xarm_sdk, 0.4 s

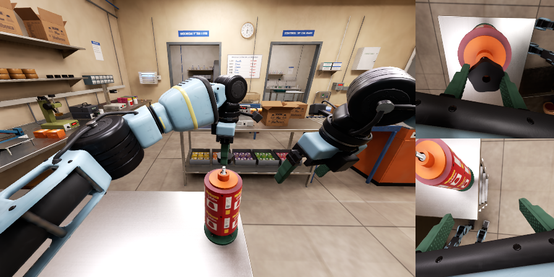R 444 -159 366, 32 18 -93, 40 -92 -4, 110. L 536 29 345, 0 1 -100, -100 5 0, 50. Base. Camera 115 16 590, 90 15 -40, 17 -99 0
right.set_servo_cartesian([444.4, -159.2, 365.8, -177.8, -21.1, 22.8])
right.set_gripper_position(850)
left.set_servo_cartesian([536.4, 29.2, 345.2, 179.9, 0.6, -93.1])
left.set_gripper_position(383)
base.move(0.0, 0.0, 0.0)

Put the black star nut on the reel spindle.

right.set_servo_cartesian([443.9, -159.6, 366.0, -177.8, -21.1, 22.8])
left.set_servo_cartesian([539.2, 31.1, 329.8, 179.9, 0.5, -93.1])
left.set_gripper_position(307)
base.move(-0.1, 0.0, 0.0)
